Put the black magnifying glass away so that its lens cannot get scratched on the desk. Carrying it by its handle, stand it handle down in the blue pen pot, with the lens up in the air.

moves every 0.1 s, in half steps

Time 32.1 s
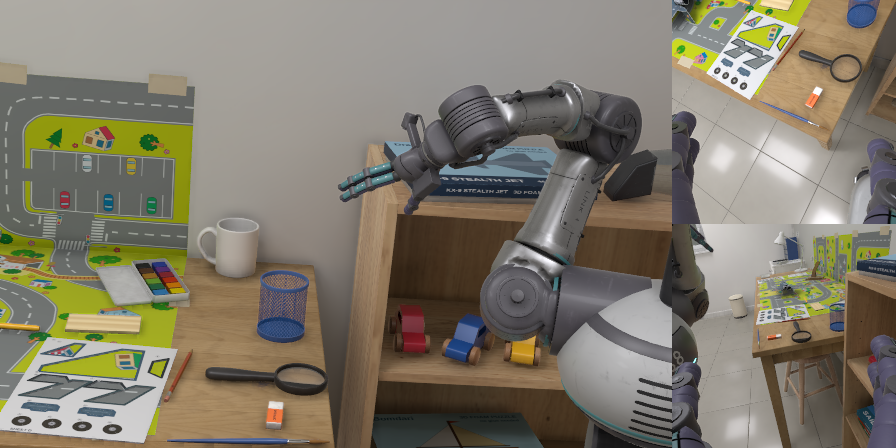C519 R650616609400507505505506600083t500450596i508549597m492549597e709600555 L522597562448573544583531546083t500550596i508451597m492451597e587572577

hold
L495504507496504502500t500496500i500504500m500504500
L490514518491512503500t500493500i500507500m500507500
L485524529485520504500t500490500i500510500m500510500
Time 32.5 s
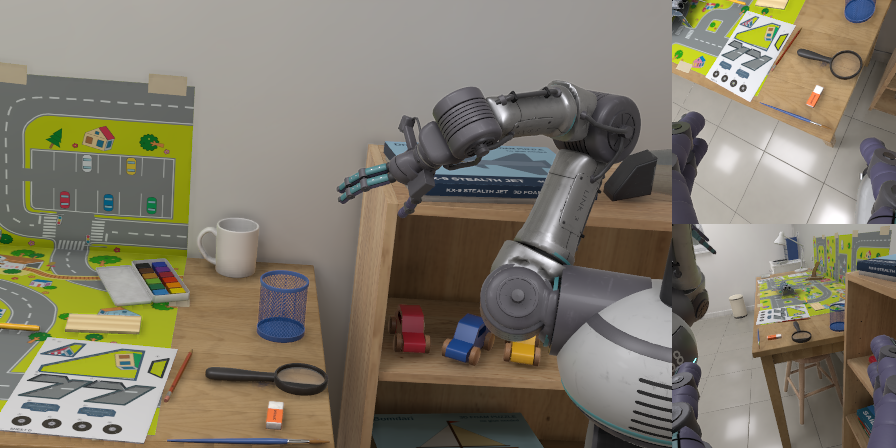C519 R650616609400507505505506600083t500450596i508549597m492549597e709600555 L521599564450574544585534540077t500545596i508456597m492456597e587572578

L480532535481526506500t500489500i500510500m500510500
L477538540480528508500t500491500i500511500m500511500
L477542543479528510500t500493500i500511500m500511500
L476546544480528508500t500495500i500511500m500511500e483506525
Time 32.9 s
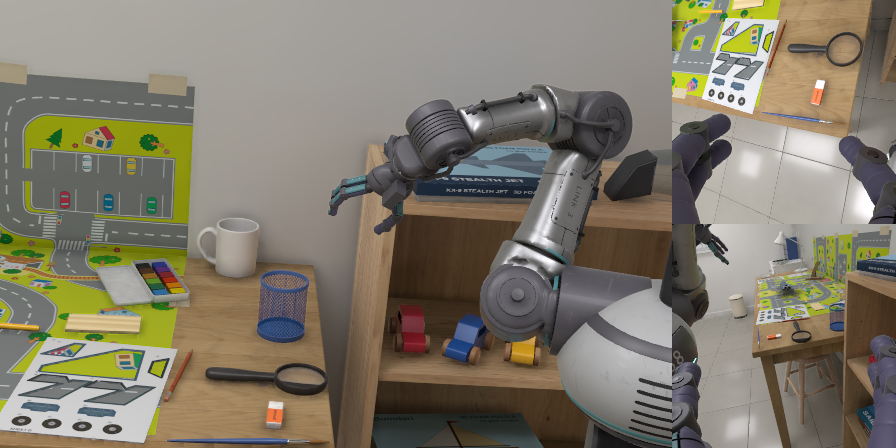C519 R650616609400507505505506600083t500450596i508549597m492549597e709600555 L516606572453578542588543519056t500535596i508468597m492468597e585572580

L475550546480528508500t500495500i500511500m500511500
L474552545480526508500t500494500i500505500m500505500
L474554545480526508500t500493500i500505500m500505500
L475558546477528508500t500492500
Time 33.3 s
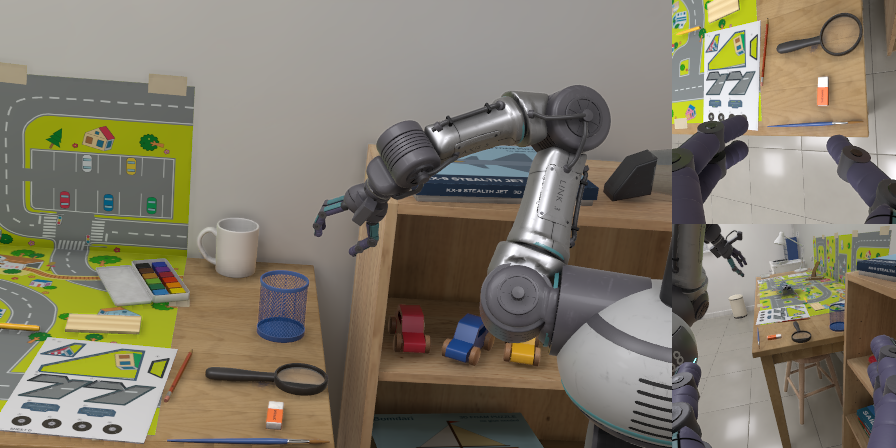C519 R650616609400507505505506600083t500450596i508549597m492549597e709600555 L510619583457582538586549490039t500527597i508477597m492477597e580574586

L475560546477528508500t500497499i500507499m500507499e470514533
L475562546480528508500t500483495i500516496m500516496e467516533
L475564546480528508500t500498500i500499500m500499500e465518532
L475564546480528508500i500495501m500495501e464522534
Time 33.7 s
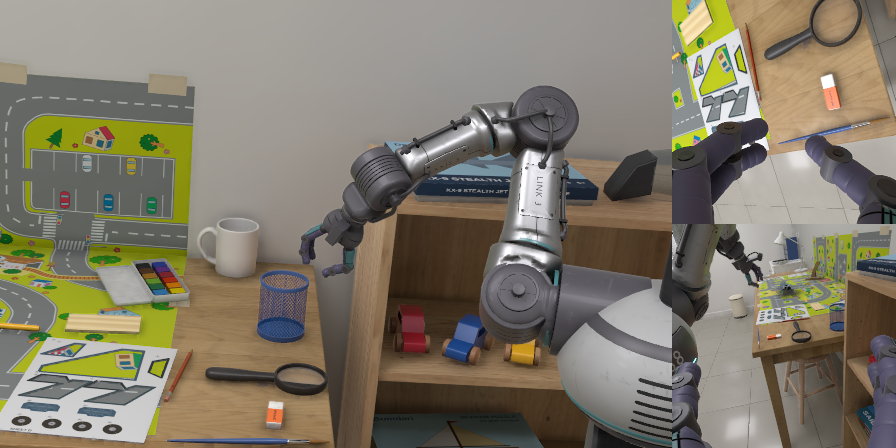C519 R650616609400507505505506600083t500450596i508549597m492549597e709600555 L505633593460585533578551464022t500518595i508484596m492484596e573577593

L475564546480528508500e465528536
L476566544480528508500
L476566544480528508500
L477564543480528508500
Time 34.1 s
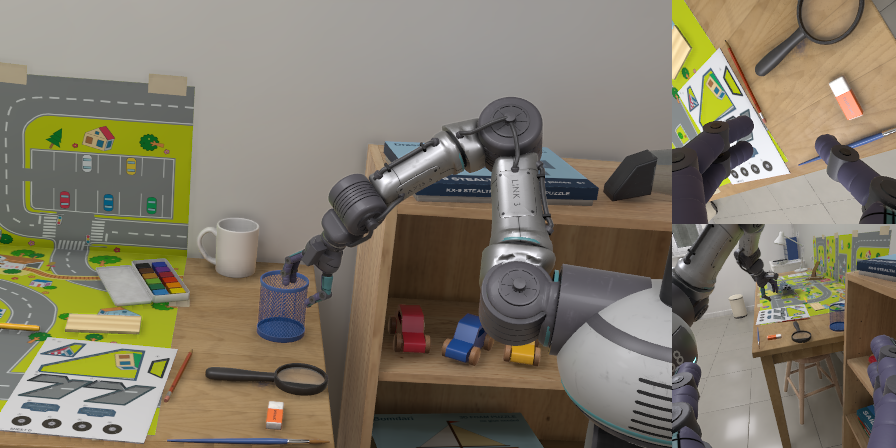C519 R650616609400507505505506600083t500450596i508549597m492549597e709600555 L500648603462588528566548441032t500522596i508479597m492479597e566584600

L479564541480528508500
L477564540479526510500e478554536
L478564538477526508500e480558535
L480564535478528507500e481556528
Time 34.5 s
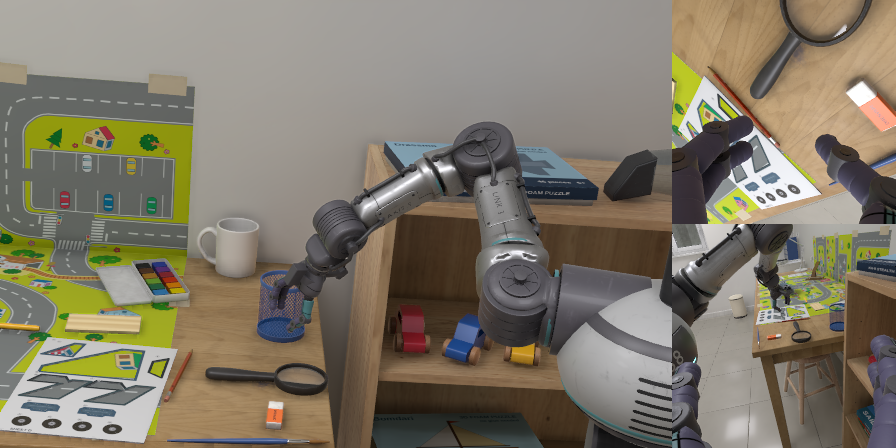C519 R650616609400507505505506600083t500450596i508549597m492549597e709600555 L495662612461590521549540422032t500522596i508479597m492479597e561595608

L482562533480528508500
L482558533480528508500
L484556533480528508500
L486554527480528508500
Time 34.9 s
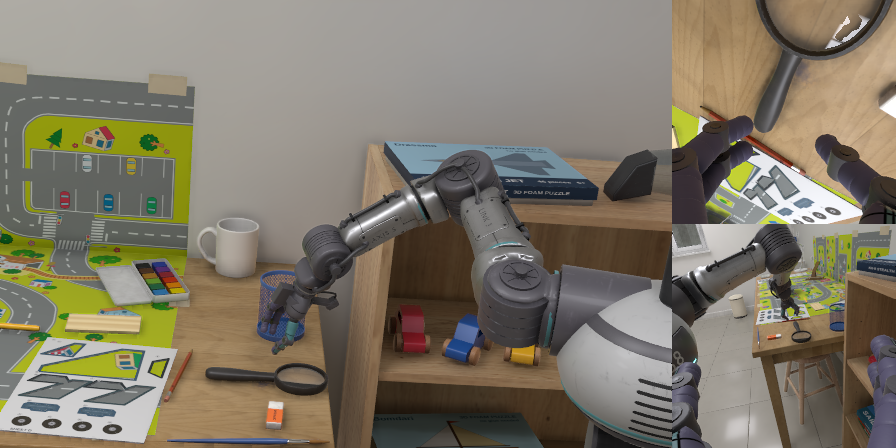C519 R650616609400507505505506600083t500450596i508549597m492549597e709600555 L491675619460590516529529409032t500522596i508479597m492479597e557606612

L488550524480526508500
L488544521481524506500
L490536518484522506500
L494532513487518505500
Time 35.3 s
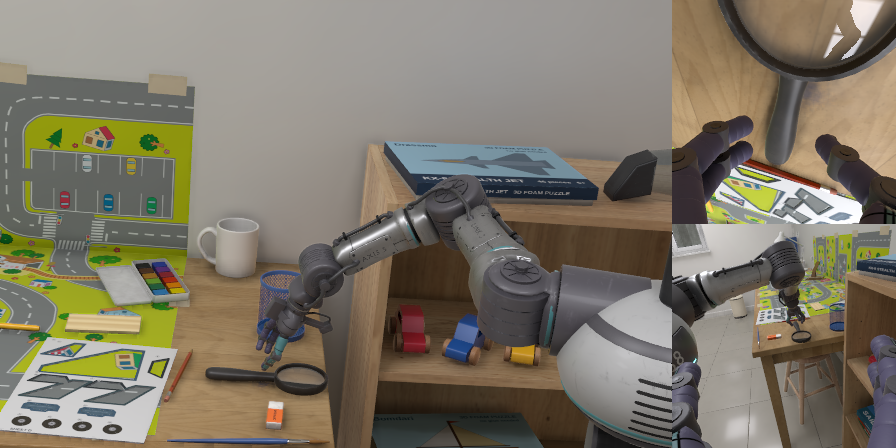C519 R650616609400507505505506600083t500450596i508549597m492549597e709600555 L489684623458590511511517402032t500522596i508479597m492479597e555616614

L495528511491512503500e500532503
L497520508496506502500e503526502
Le502512501
hold
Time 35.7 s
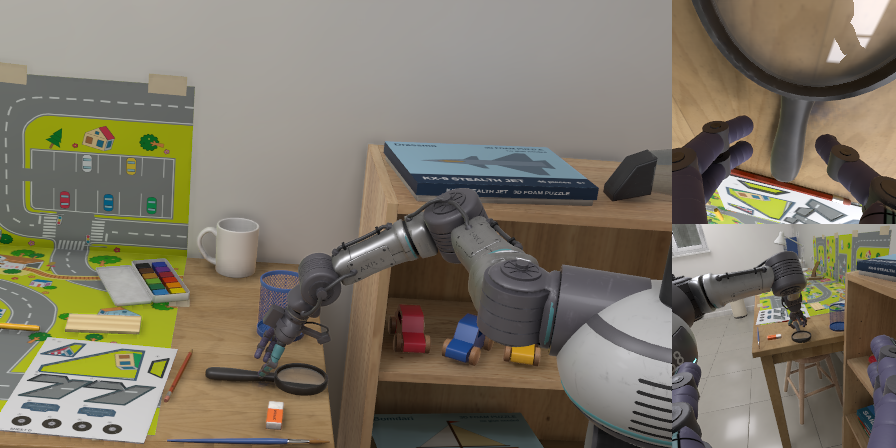C519 R650616609400507505505506600083t500450596i508549597m492549597e709600555 L489687624457590510507514401032t500522596i508479597m492479597e555621614

hold
L500510497t500497500i500503500m500503500
L499520494498500499500t500495500i500505500m500505500
L500520497t500494500i500505500m500505500
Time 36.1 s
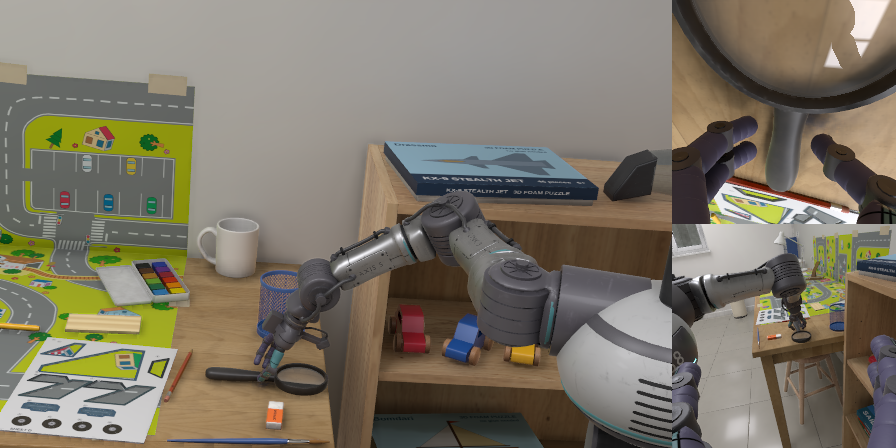C519 R650616609400507505505506600083t500450596i508549597m492549597e709600555 L488690624457590510507514401027t500520596i508481597m492481597e554622614

L500514500t500494500i500505500m500505500
L500510500t500494500i500506500m500506500
Lt500494500i500506500m500506500
L500504500t500495500i500506500m500506500
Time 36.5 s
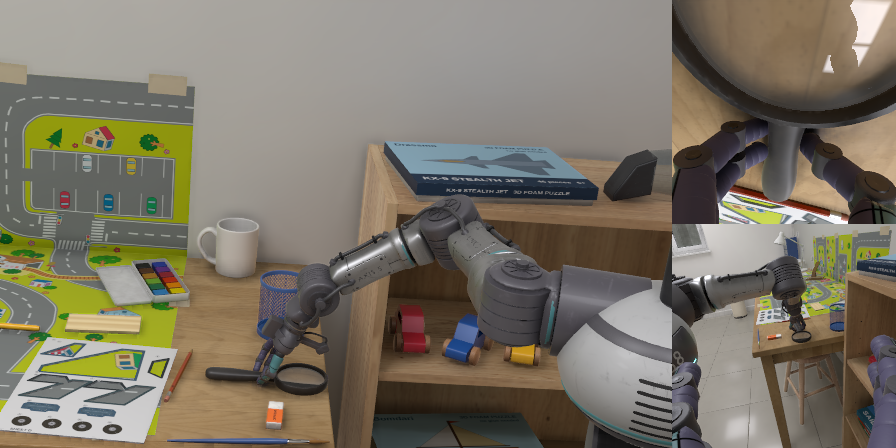C519 R650616608400507505505506600083t500450596i508549597m492549597e709600555 L488692623457590509507513401014t500513596i508488597m492487597e554624614

L500504500t500499500i500506500m500502500
Lt500485493i500512495m500512495
Lt500473481i500522487m500522487
Lt500466469i500529479m500529480
Lt500467471i500528481m500527482
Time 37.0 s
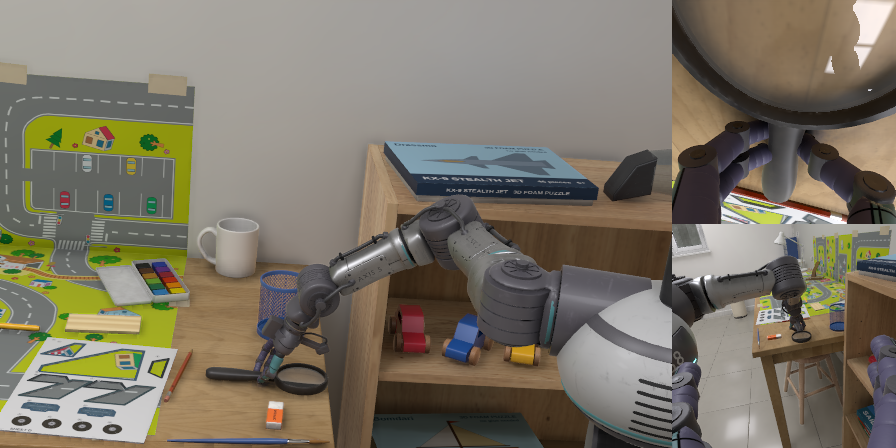C519 R650616609400507505505506600083t500450596i508549597m492549597e709600555 L489692623457590509507514401009t500511595i508490596m492490596e554624614

Li500528481m500527482
L500504500500500500500
hold
L500498500
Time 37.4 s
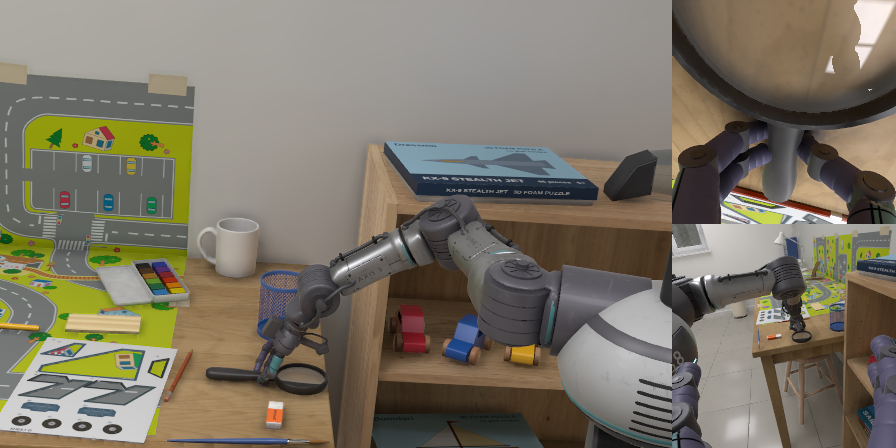C519 R650616609400507505505506600083t500450596i508549597m492549597e709600555 L489692623457590510507514401009t500510595i508490597m492490596e554624614

L500476500501498498500
L499450504502496497500t500470475i500527482m500526484
L504436515509488491500t500475483i500523487m500521489
L507434522515478486500t500474482i500523486m500522488
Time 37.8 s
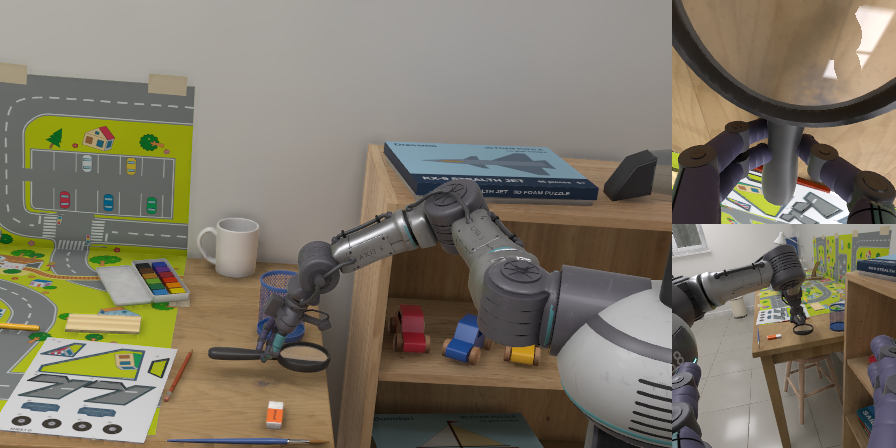C519 R650616609400507505505506600083t500450596i508549597m492549597e709600555 L489683625459591511511516402010t500510595i508489597m492490596e555618614

L508440527519474484500t500471478i500526484m500524486
L507446529519472484500t500469474i500528481m500527483
L505448531519472484500t500469472i500529479m500528482e500482497
L507450532519472484500t500469473
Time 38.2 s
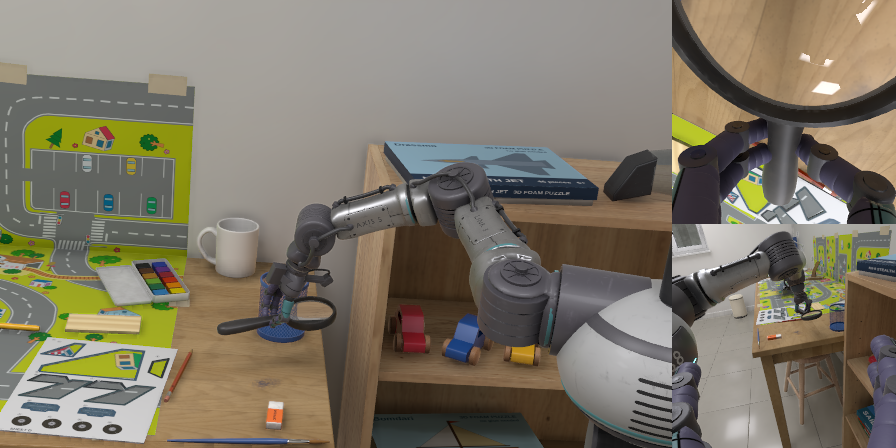C519 R650616609400507505505506600083t500450596i508549597m492549597e709600555 L491670632469594517536528411009t500510595i508489597m492490596e555611613

L506454533520472482500
L506458533520472482500
L505460531519474484500
L504462532519474484500
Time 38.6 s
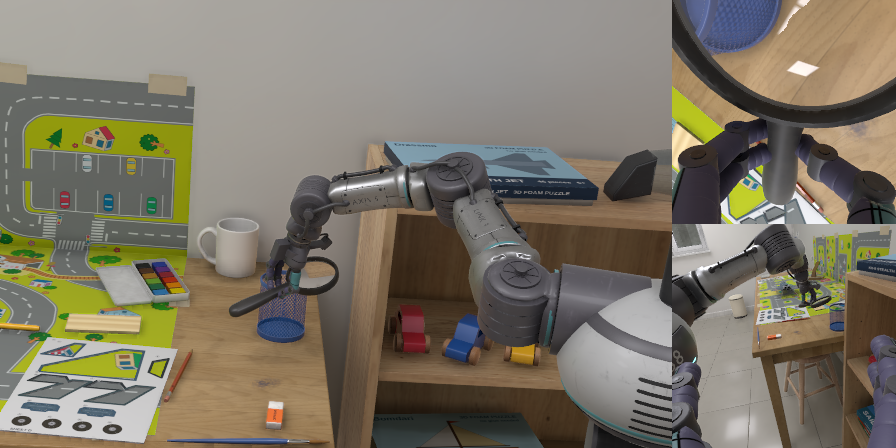C519 R650616609400507505505506600083t500450596i508549597m492549597e709600555 L492661639477594524557534425009t500510595i508489597m492490596e553607612

L504464532520472482500
L504466532520472482500
L504470532519472484500
L503472534519472484500
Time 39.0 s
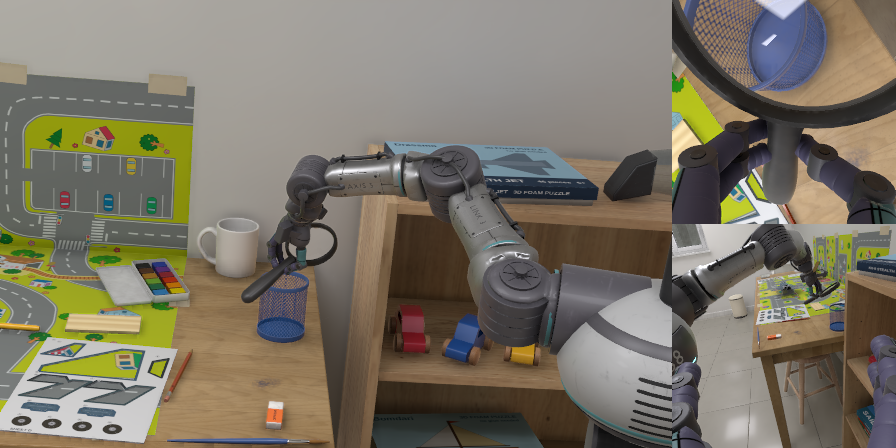C519 R650616609400507505505506600083t500450596i508549597m492549597e709600555 L493655647482593533575534444009t500510595i508489597m492490596e551605610

L503474534521472483500
L503476534521472483500
L503478534519474484500
L500480534519474484500
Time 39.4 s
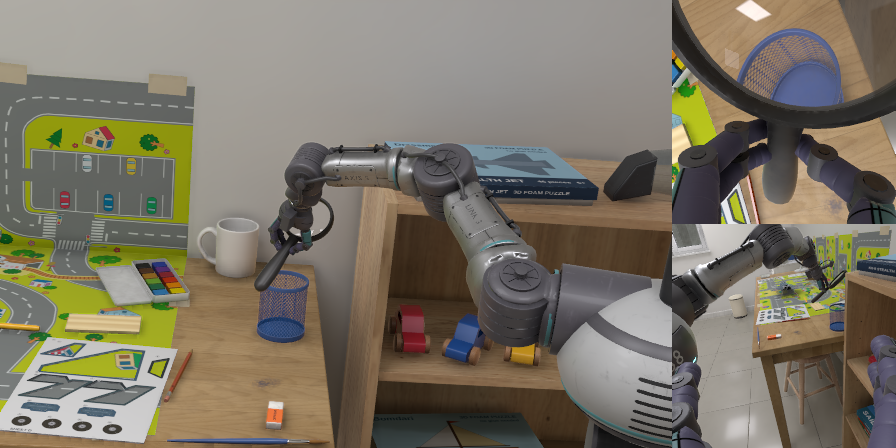C519 R650616609400507505505506600083t500450596i508549597m492549597e709600555 L494650655486589543589531465009t500510595i508489597m492490596e548604609

L499484533520472482500e491512499
L500486532520472482500e490512500
L502488533519474484500
L499488533519472484500
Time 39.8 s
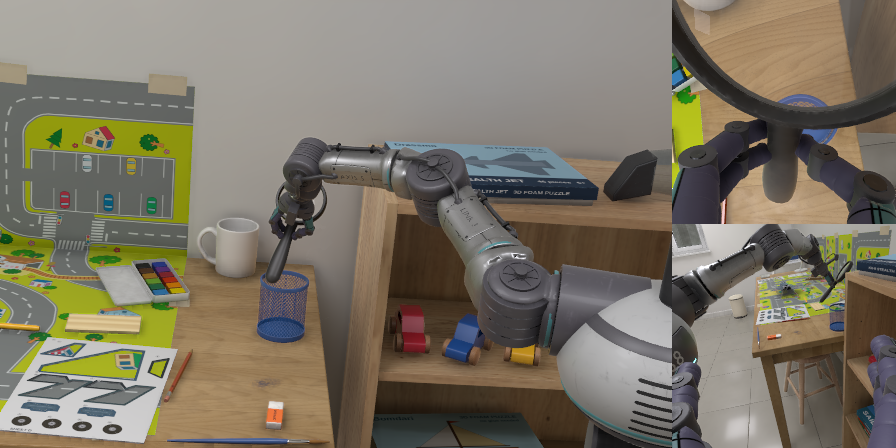C519 R650616609400507505505506600083t500450596i508549597m492549597e709600555 L494647661487585552596524486009t500510595i508489597m492490596e546606609

L499490533519472484500
L497492532519474484500
L497496529519474484500
L498496528518476485500t500469474i500530478
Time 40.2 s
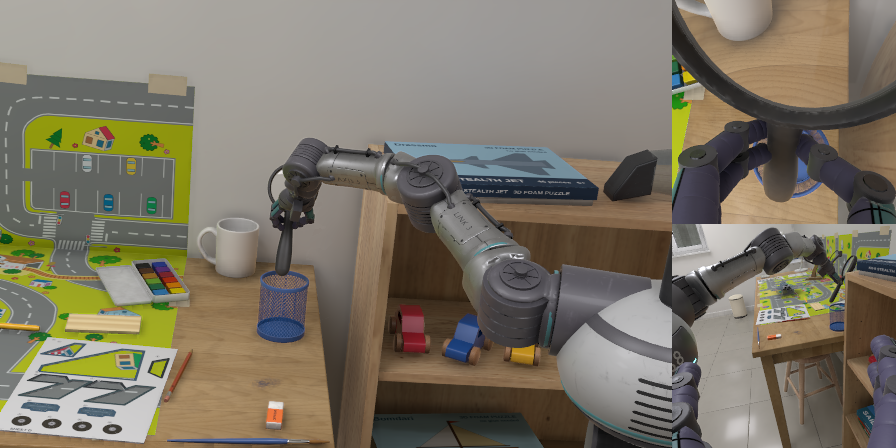C519 R650616609400507505505506600083t500450596i508549597m492549597e709600555 L493646669485578561599510511009t500510595i508489597m492490596e543608609

L497498525515480489500
L497498518511484491500
L499498509506490495500
hold
